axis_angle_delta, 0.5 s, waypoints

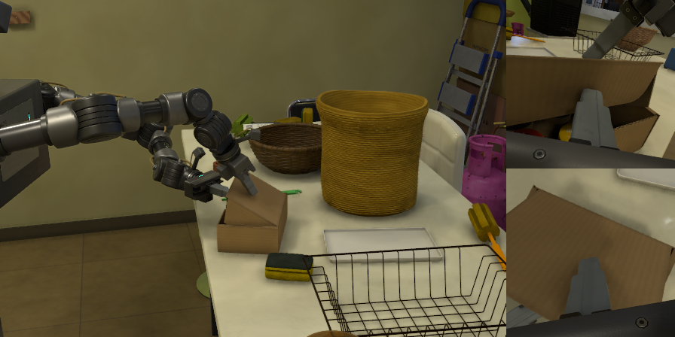R 750 18 139, 40 30 -86, 61 -79 1, 0. L 685 57 110, 84 -53 -3, -53 -84 0, 0. Base. Camera 1005 -1642 800, -14 93 -34, 99 14 -2

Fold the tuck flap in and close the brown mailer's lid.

right position: -0.9 0.2 -1.9; rotation: -0.07 0.96 0.27 0.3
left position: -1.2 0.1 -2.0
base: 0.0 0.0 0.0
